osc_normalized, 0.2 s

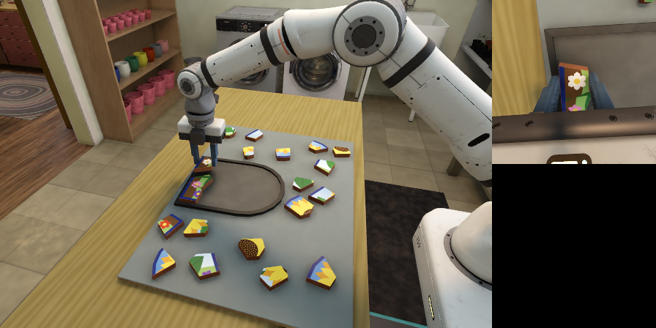R 717 -93 57, 0 0 -100, -100 -9 0, 39. Camera 423 511 539, 23 -77 -60, -96 -28 -1

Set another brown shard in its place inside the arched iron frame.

[0.029, 0.037, -0.007, 0.012, -0.002, 0.058, 0.38]
